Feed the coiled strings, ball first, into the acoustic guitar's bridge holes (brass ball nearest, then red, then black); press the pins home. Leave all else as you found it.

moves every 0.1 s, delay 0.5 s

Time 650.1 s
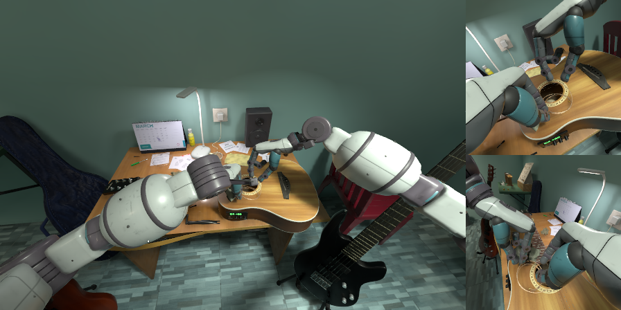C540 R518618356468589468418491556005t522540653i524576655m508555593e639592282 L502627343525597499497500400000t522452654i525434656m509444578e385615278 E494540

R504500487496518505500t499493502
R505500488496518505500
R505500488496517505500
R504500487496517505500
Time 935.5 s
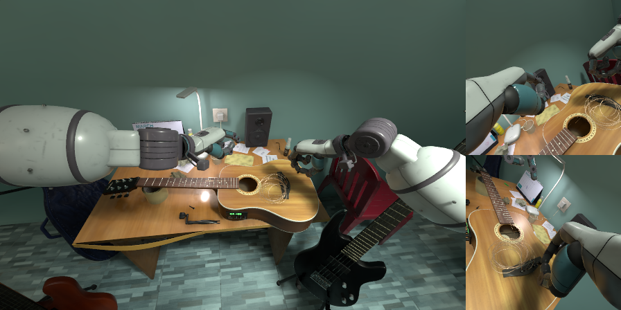C540 R560616358494600507436491576000t524548633i528564636m509555580e654593253 L489597357530591527463537415000t544404617i540364650m508450581e356532283 E494540

R500524500
R500517500
hold
hold
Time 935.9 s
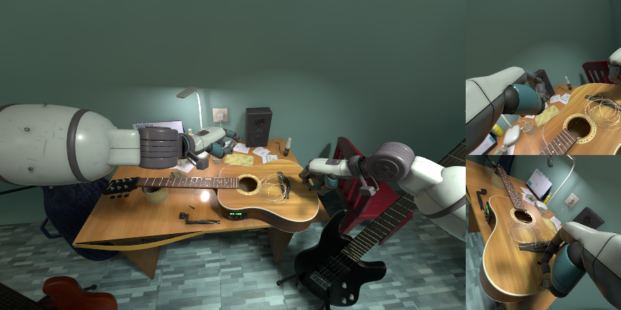C540 R569628349494600506431491572000t524548633i528564636m509555580e662582239 L489597357531591527463537415000t544404617i540364650m508450581e356532283 E494540

hold
Lt500501502
Lt499514516i495501501m500499501
Lt494542532i489503502m500498505
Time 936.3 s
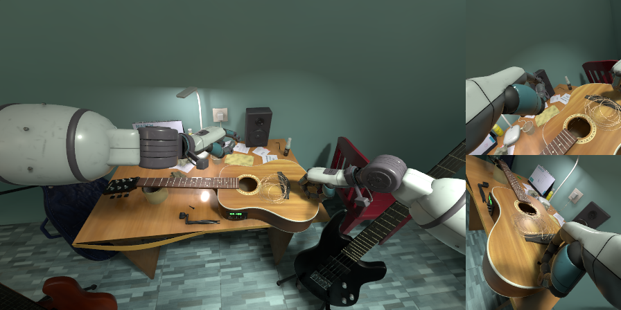C540 R569637348493600506431491572000t524548633i528564636m509555580e661586237 L489596357531591526463537415000t544404617i540364650m508450581e356532283 E494540

Lt484586536i488505503m501499507
Lt482584523i487506502m501497510
Lt483570504m501497508
Lt490537495i495502500
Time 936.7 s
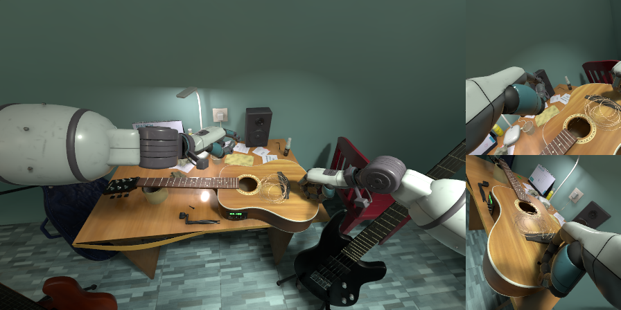C540 R569638348494600506431491572000t524548633i528564636m509555580e661586237 L489596357531591527463537415000t544404617i540364650m508450581e356532283 E494540

Li498500500
Lt498507498
hold
hold
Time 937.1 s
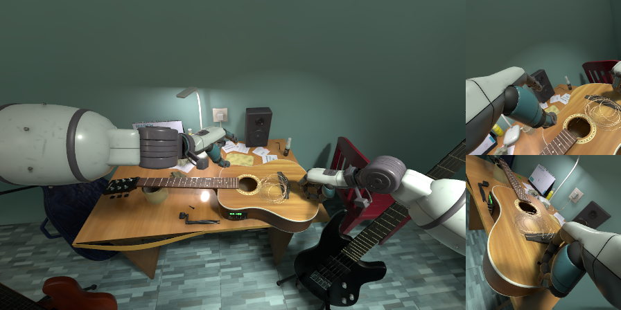C540 R569638348494600506431491572000t524548633i528564636m509555580e661586237 L489596357531591527463537415047t532476657i527368652m508449588e356532283 E494540

hold
R500503500 Lt500491502i500503501
R500505500 Lt500488502i500506502
R500507500 Lt500485502i500509502
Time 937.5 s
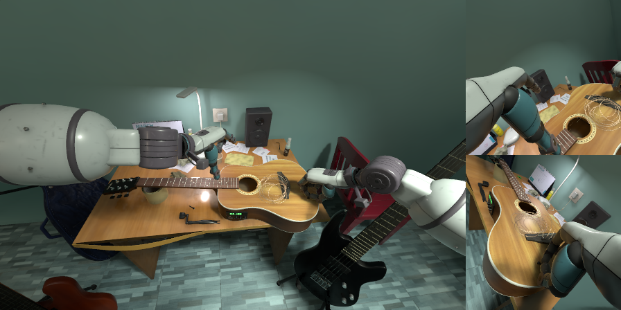C540 R569638348494600506431491572000t524548633i528564636m509555580e661586237 L489596357531591526463537415084t522512652i522370653m509446593e356532283 E494540

R500506500 Lt500487500i500510501
R500505500 Lt500490500i500511500
Lt500491499i500510499
Lt500492498i500510500
Lt500490492i499510498
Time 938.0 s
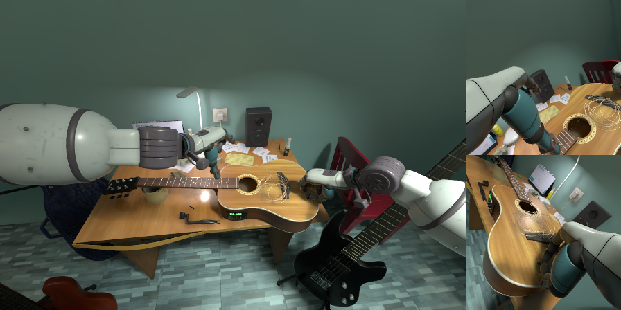C540 R569639348494600506431491572000t524548633i528564636m509555580e661586237 L489596357531591526463537415077t522507653i522373654m509446593e356532283 E494540

Lt502489484i500511492
Lt502490482i501511487
Lt502493487i503509483
Lt501493494i503509488
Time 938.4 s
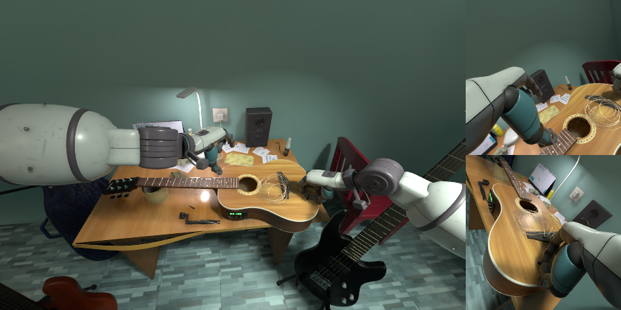C540 R569640348493600506431491572000t524548632i528565635m509555580e661587237 L489596357531591527463537415056t522493653i522387655m509446593e356532283 E494540

Lt500491499i502509494
Rt501502500i501495497 Lt500490500i502510499
Rt500501500i500498499 Lt499494500i501510500
Rt500499500i500500501 Lt500497500
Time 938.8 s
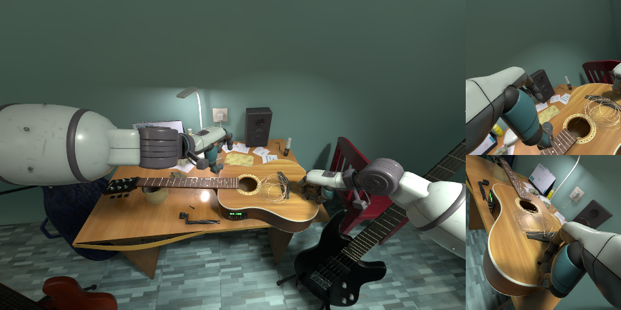C540 R569640348493600506431491572000t524548632i528565635m509555580e661587237 L489596357531591527463537415034t524478639i522402647m509446593e356532283 E494540

Ri500501500 Lt500497500i500505500
Rt500499500 Lt500494500i500504500
Rt500499500i500502500 Lt500503499i500503499m500500499
Rt500498500i499503501 Lt500501498i501505498m500500496
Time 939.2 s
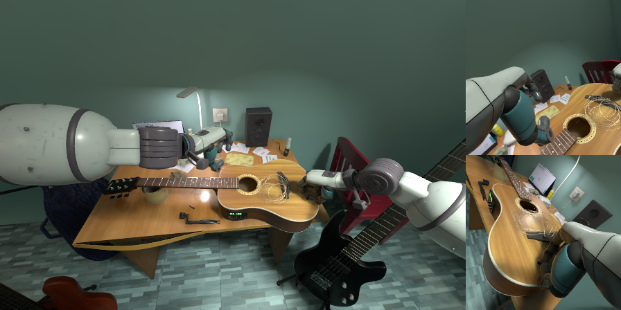C540 R569640348493600506431491572000t524548632i528565635m509555580e661587237 L489596357531591527463537415019t524469634i525414636m509446593e356532283 E494540

Rt500493501i499508501m500500501 Lt500501500i500501500m500500501
Rt500488501i498515501m500499506 Lt500497501m500500502
Rt500487502i498516501m500499509 Lt500496501
Rt500488502i498513500m500499509 Lt500500499
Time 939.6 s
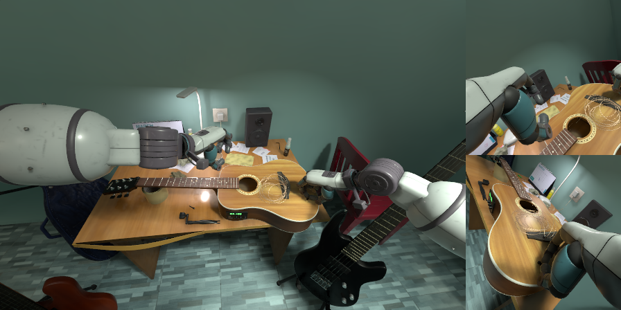C540 R569640348493600506431491572000t524547632i528565635m509555580e661587237 L489596357531591527463537415009t524464634i526421636m509446593e356532283 E494540

Rt500491502i499505500m500500506 Lt500498499i500503499m500500498
Rt500499502i500497500m500501504 Li500500499m499500500
Lt500499500i500501499
Ri500495500 Lt500497499i500502499m500500498
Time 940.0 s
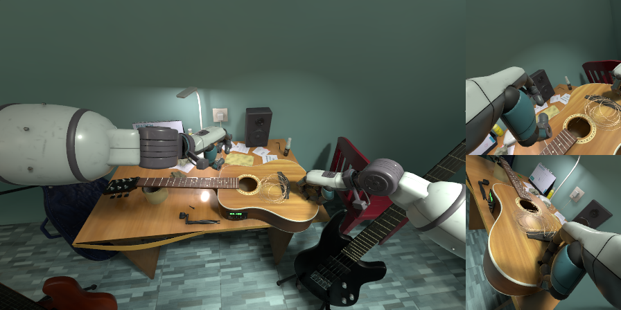C540 R569640348493600506431491572000t524542632i527572635m509555582e661587237 L489596357531591527463537415008t524464633i526424635m509446592e356532283 E494540

Rt500503501i500497500 Lt500498501i500499501m500499500
Rt500499501i500499500 Lm500500501
Rt500502500i500498499m500500498 Lt500500501m500500502
Rt501502500i501497499m500499496
